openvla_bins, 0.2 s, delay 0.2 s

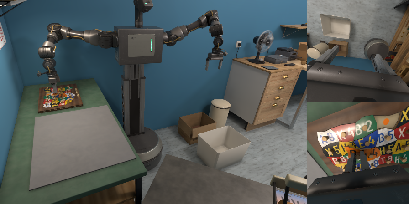R -730 -82 1462, -4 88 47, -38 -45 81, 15. L 473 -268 1554, -5 89 46, -93 13 -33, 110. Base. Camera 718, 4 -89 -46

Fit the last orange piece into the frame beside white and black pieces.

104 122 145 129 117 123 22 128 128 128 128 128 128 255 128 128 128
